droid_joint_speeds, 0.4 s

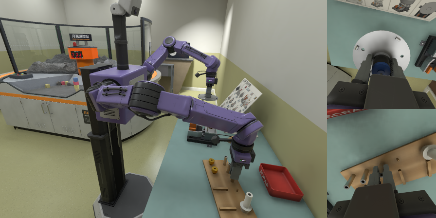R joints 109 31 49 65 -37 -83 46, 627 -277 48, 0 0 -100, 1 -100 0, 12. L joints 149 34 24 96 -20 -82 49, 520 282 180, 0 0 -100, 0 -100 0, 43. Torso joints 724. Base. Camera 466 -782 507, -22 89 -40, 97 24 2

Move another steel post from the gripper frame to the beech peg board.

[0.01, 0.02, 0.00, 0.03, -0.02, 0.03, 0.00, 0.73, 0.01, 0.01, 0.00, 0.01, 0.00, 0.00, 0.00, 0.65, 0.000, 0.000, 0.000, 0.000]
